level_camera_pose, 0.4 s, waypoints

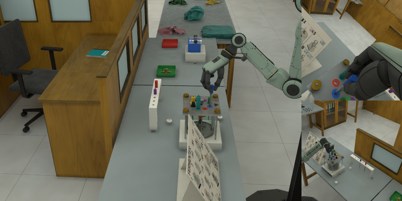R 283 828 1594, -5 100 -7, -97 -6 -25, 8, tips 20 42 148, 30 69 150, 8 69 150, -13 52 67. Base. Camera 1151, -1 49 87, 100 3 0
R571707649495600493403494475008t500500500i500500500m500500500r500500500 B500500500

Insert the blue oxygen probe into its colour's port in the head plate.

R571722649495600493403494475000t500511497i499495498m500495498
